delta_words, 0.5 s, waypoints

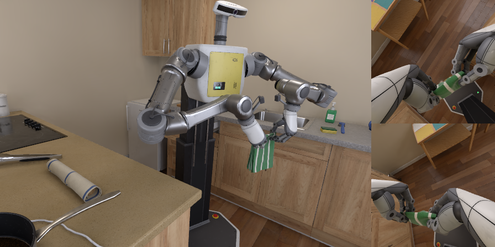R 343 329 919, 37 50 78, 36 69 -62, 1, tips 17 41 134, 26 57 135, 7 59 135, -11 52 130. L 415 328 962, -39 72 58, -36 -70 62, 1, tips 17 -41 133, 25 -59 135, 6 -59 134, -11 -55 132. Base. Camera 1400, 1 28 96, 100 -4 0

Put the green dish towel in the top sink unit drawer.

R right 0 tipaway 0 close 1t501510496i498493497m500495498 L right 0 close 1t500491497i499505498m501502499r500500500 B522481643
